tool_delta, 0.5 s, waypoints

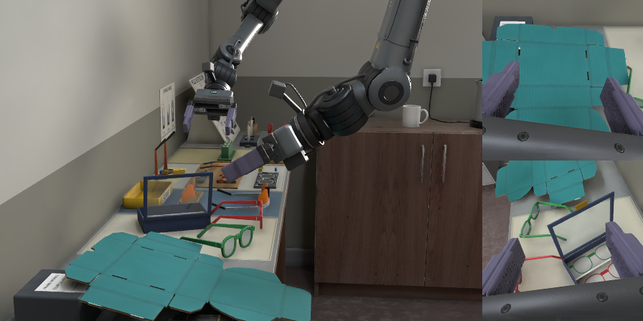R -84 278 1664, -14 51 -85, -99 -5 14, 94. L -4 270 1167, -83 52 18, 27 10 96, 94. Base. Camera 1319, 0 21 98, 100 0 0

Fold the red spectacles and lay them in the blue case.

R499503498500500500500 L501502503500500500500 B501499498
